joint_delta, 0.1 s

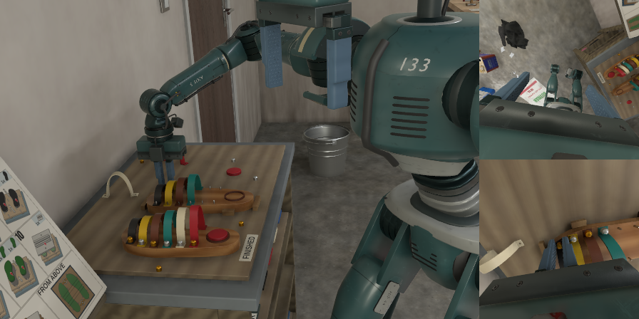R joints 74 96 -95 99 -92 70 -46, 320 -542 50, 0 0 -100, -76 65 0, 14. L joints 149 31 -116 91 -42 98 -128, 390 146 444, 0 0 -100, 0 -100 0, 110. Torso joints 366. Base. Camera 745 638 605, -44 -81 -38, -86 50 -7

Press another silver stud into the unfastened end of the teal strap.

R508510517511502525501500 L500501500501500500500500 B500500500
